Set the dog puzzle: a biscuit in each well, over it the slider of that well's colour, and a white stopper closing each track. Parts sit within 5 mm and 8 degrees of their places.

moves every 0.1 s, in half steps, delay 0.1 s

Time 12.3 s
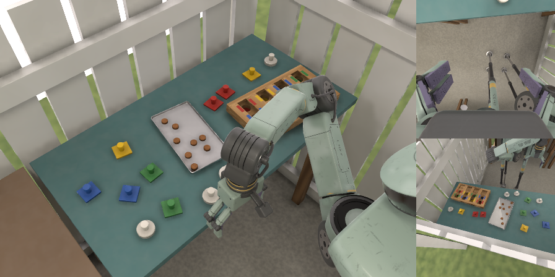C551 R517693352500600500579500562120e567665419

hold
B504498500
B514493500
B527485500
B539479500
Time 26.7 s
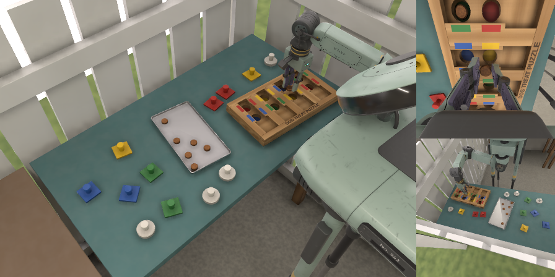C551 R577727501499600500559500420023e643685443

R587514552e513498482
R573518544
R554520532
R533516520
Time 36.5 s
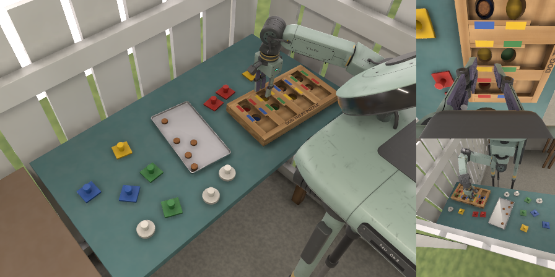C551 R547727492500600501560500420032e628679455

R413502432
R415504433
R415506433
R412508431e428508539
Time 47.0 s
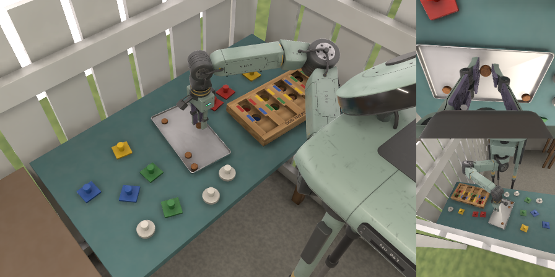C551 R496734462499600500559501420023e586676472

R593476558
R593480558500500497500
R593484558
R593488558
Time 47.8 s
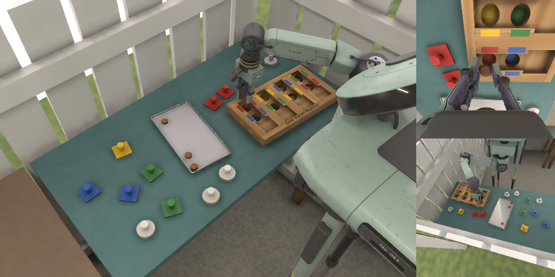C551 R537728488499600500559500420023e624682459

R576518546
R556520537
R533518523
R515514510
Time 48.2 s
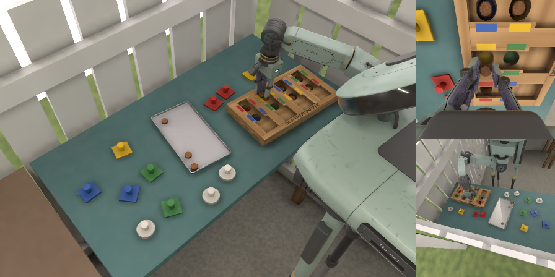C551 R552731497499600500559500420023e631686455

R506508502
R500504500
hold
hold
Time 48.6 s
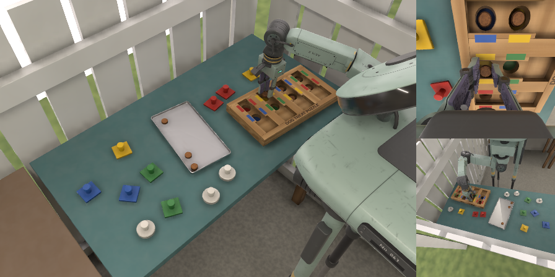C551 R553733497500600500559500420023e632686455

R500498500500500500509
hold
R500500500
hold
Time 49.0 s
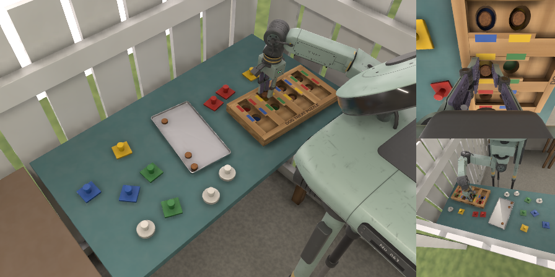C551 R553733497500600500559500420026e632686455

R498500499
R491492492
R480486480
R460482464
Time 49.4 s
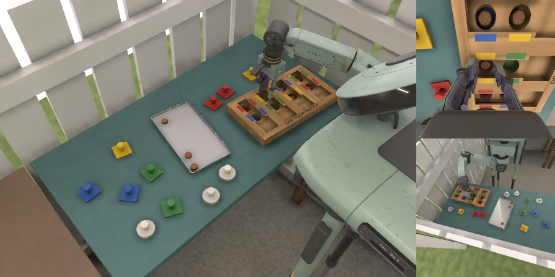C551 R552732496500600500559500420032e631685456

R443482447
R428484434
R421490426
R418496423
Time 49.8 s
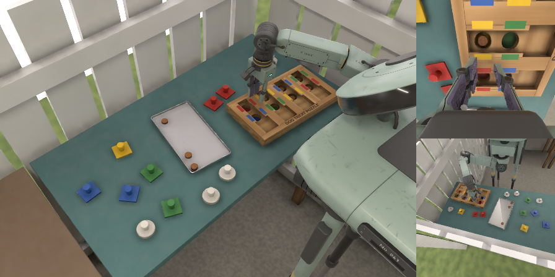C551 R539728485500600500559500420032e623681459

R418500423
R420504424
R420506424
R420510424
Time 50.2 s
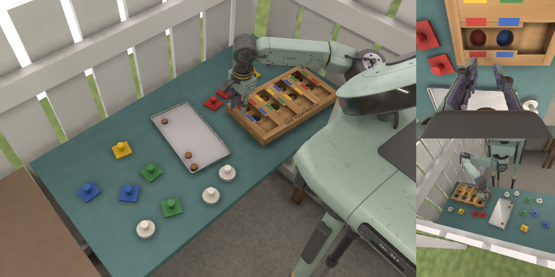C551 R524728470500600500559500420032e613677464

R417512422
R419512426e409510530
R419512426e402516529
R417514425
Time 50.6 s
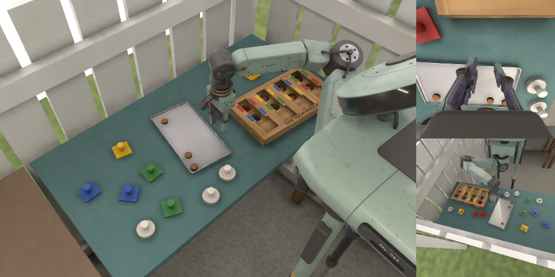C551 R507731455501600500559500420032e596675469

R420512424
R429512432e408502503
R438510443e417528508
R456508460e438530508
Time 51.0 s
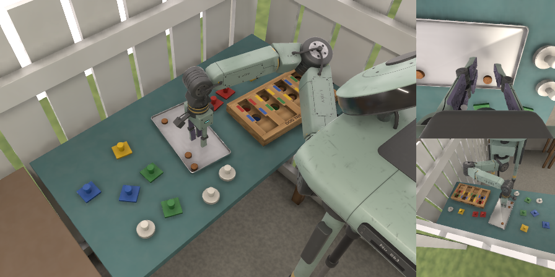C551 R489734438501600500559500420032e570677472

R472506474
R489504488
hold
hold
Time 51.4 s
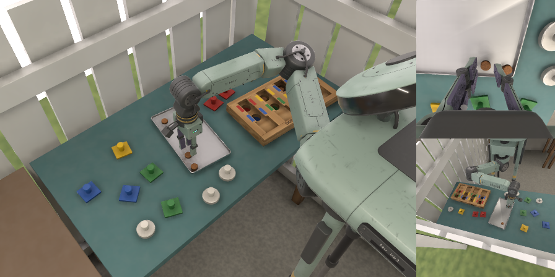C551 R484735433500600500559500419032e565678472

hold
hold
R499514502
R499528502
R500532500
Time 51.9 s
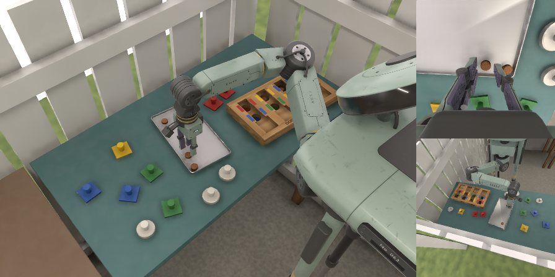C551 R484736433500600500559500420032e565679473

R501524498500498500490
R500512500
R500506500
hold
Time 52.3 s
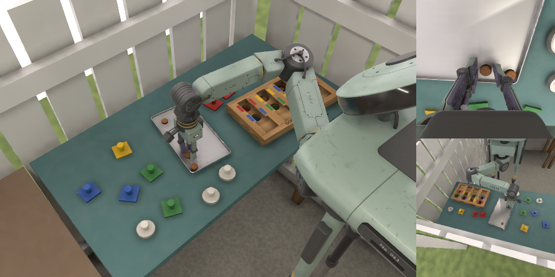C551 R484741433500600500560500420024e565681473

hold
hold
R503500503
R517494511
R536488525
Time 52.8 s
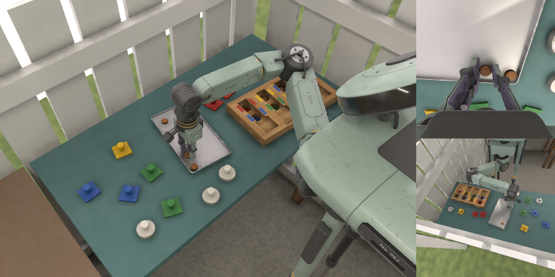C551 R485741434500600500560500420023e567681473

R563480543
R580474554
R587472561
R592472562
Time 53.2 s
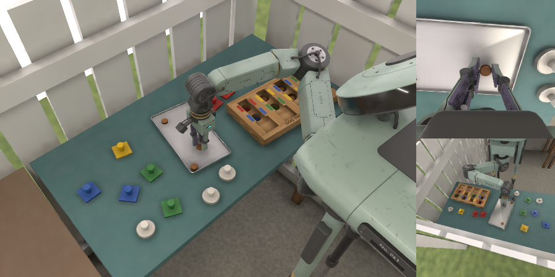C551 R498736443500600500560500420023e586681473

R593472563
R592472565
R590474563
R590478563e595498460
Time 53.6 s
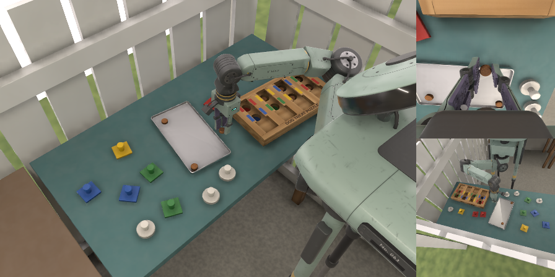C551 R517730456499600500560500420023e609684468

R589484562e590484450
R589488562
R592496562e577510452
R592502562e572496446
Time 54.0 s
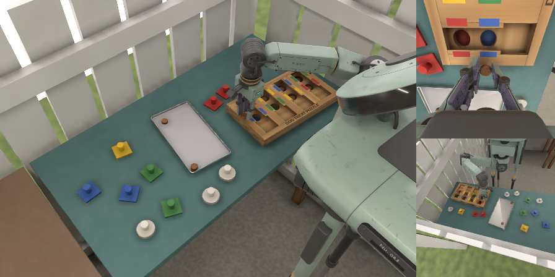C551 R534727467499600500560500420023e623683460

R590508563e564494446
R587512561e553510456
R574520552
R557522541
